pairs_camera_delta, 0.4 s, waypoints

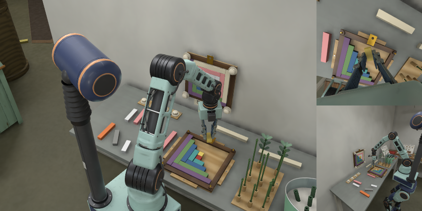R 235 135 1539, 6 76 64, 100 -9 1, 23. Base. Camera 1205, -3 -76 -65

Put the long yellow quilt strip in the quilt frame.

position x=-6 y=+61 z=-51 rotation rx=+0.6 ry=+25.1 rz=+21.7 grip=-9 | base forward=+0 left=+0 turn_left=+0.0
